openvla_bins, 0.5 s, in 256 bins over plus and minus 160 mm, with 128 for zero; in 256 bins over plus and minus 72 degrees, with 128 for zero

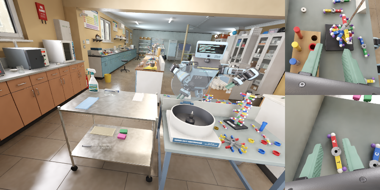R 386 48 1270, -66 75 5, -37 -38 85, 36. L 885 -81 1239, -68 57 46, 28 -38 88, 36. Base. Camera 618, 6 -92 -40

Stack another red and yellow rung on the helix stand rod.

125 146 133 128 128 128 83 128 128 128 128 128 128 83 128 128 128
